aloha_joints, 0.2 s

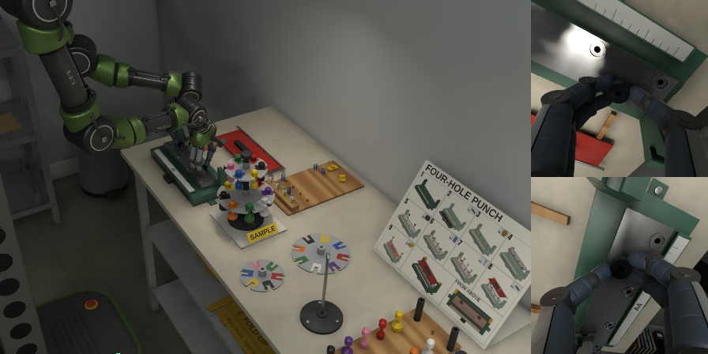R joints -16 7 76 10 -47 165, 532 -76 876, -6 -2 -100, -89 -46 6, 16, tips 0 -17 145, 12 18 146, -12 15 146. L joints -22 24 52 -26 -102 -46, 531 83 875, 1 -6 -100, -37 93 -6, 16, tips 0 18 145, 12 -15 146, -12 -15 146. Torso joints 812. Base. Camera -206 -1577 2038, 44 68 -58, 85 -53 2
[-0.385, 0.414, 0.905, -0.453, -1.773, -0.800, 0.12, 0.000, 0.018, 0.145, 0.012, -0.015, 0.146, -0.012, -0.015, 0.146, -0.285, 0.117, 1.327, 0.166, -0.820, 2.877, 0.13, 0.000, -0.017, 0.145, 0.012, 0.018, 0.146, -0.012, 0.015, 0.146, 0.812, 0.000, 0.000, 0.000]

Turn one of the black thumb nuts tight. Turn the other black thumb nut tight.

[-0.379, 0.428, 0.885, -0.395, -1.814, -0.671, 0.13, 0.000, 0.019, 0.145, 0.012, -0.017, 0.146, -0.012, -0.016, 0.146, -0.264, 0.121, 1.324, 0.279, -0.853, 2.668, 0.14, 0.000, -0.019, 0.145, 0.012, 0.019, 0.146, -0.012, 0.017, 0.146, 0.812, 0.000, 0.000, 0.000]
